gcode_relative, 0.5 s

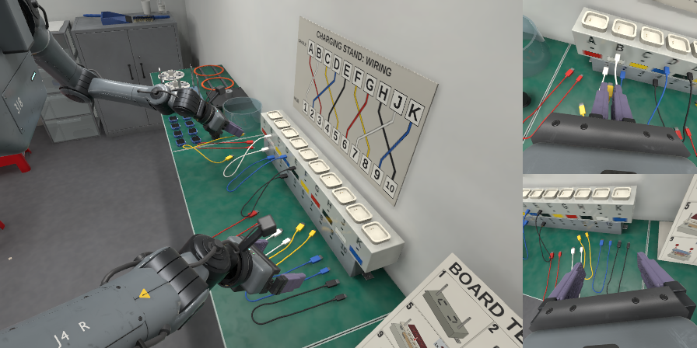R 460 -314 196, 72 27 -64, 35 -94 0, 94. L 552 265 151, 76 5 -65, 7 -100 0, 12. Base. Camera 294 -663 713, 27 74 -61, 94 -34 1

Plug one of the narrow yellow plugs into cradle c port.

T2 G91 G1 X71.5 Y-64.3 Z-15.9 A0.1 B0.1 C-3.3 S0.1
